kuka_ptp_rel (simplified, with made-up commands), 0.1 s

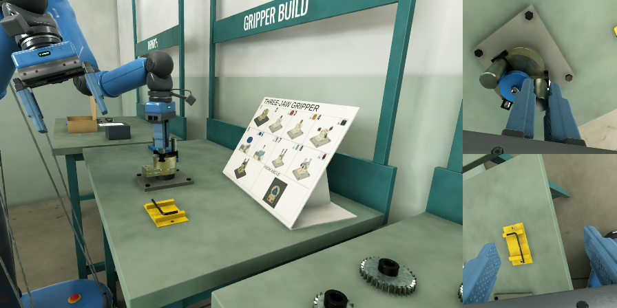R joints 26 -6 140 0 -110 -135, 392 -367 239, 38 -18 -91, -88 -36 -30, 94. L joints -34 26 80 0 -106 -164, 499 -69 128, 0 0 -100, -31 -95 0, 16. Torso joints 805. Base. Camera 640 -897 305, 8 97 -24, 100 -7 3

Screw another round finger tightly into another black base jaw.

L: GRIP(30.7)
